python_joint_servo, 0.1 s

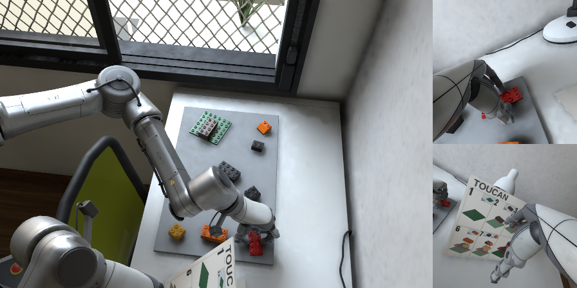R joints 99 27 -62 88 -116 95 -103, 601 99 1030, 0 0 -100, 100 0 0, 104, tips 9 -10 133, 25 112 135, 7 113 135, -11 113 131. L joints 53 64 -63 96 43 -58 80, 747 368 794, 7 -16 -99, -93 -37 0, 14, tips 16 -29 122, 18 -70 124, 7 -47 80, -11 -44 71. Torso joints 607. Base. Camera 773 -36 1764, -18 55 -81, 94 33 1
right.servo_j([1.720, 0.476, -1.085, 1.530, -2.029, 1.667, -1.801])
right.gripper.move(0.104)
right.move_thumb(0.009, -0.010, 0.133)
right.move_index(0.025, 0.112, 0.135)
right.move_middle(0.007, 0.113, 0.135)
right.move_ring(-0.011, 0.113, 0.131)
left.servo_j([0.917, 1.112, -1.092, 1.675, 0.749, -1.014, 1.402])
left.gripper.move(0.014)
left.move_thumb(0.016, -0.029, 0.122)
left.move_index(0.018, -0.070, 0.124)
left.move_middle(0.007, -0.047, 0.080)
left.move_ring(-0.011, -0.044, 0.071)
torso.move(0.607)
base.move(0.000, 0.000, 0.000)

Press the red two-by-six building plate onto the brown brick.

left.servo_j([0.916, 1.132, -1.087, 1.691, 0.763, -1.010, 1.390])
left.gripper.move(0.000)
left.move_thumb(0.017, -0.035, 0.121)
left.move_index(0.019, -0.065, 0.122)
left.move_middle(0.007, -0.047, 0.077)
left.move_ring(-0.011, -0.044, 0.069)
